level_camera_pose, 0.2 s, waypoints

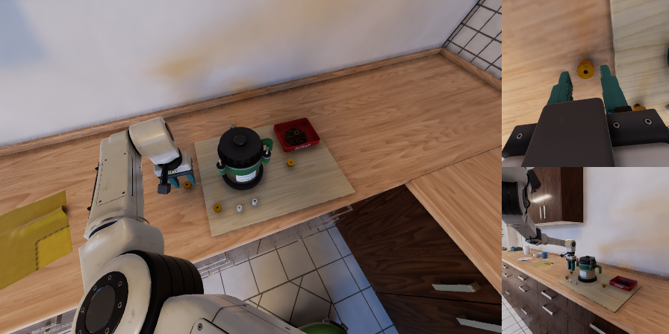R -219 551 279, 0 100 0, 97 0 25, 42. Base. Head -14 59. Camera 600, 0 86 52, 100 0 0
R445638320500600500597500525042 B500500500 E500500

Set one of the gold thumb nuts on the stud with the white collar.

R445644320 B499500500
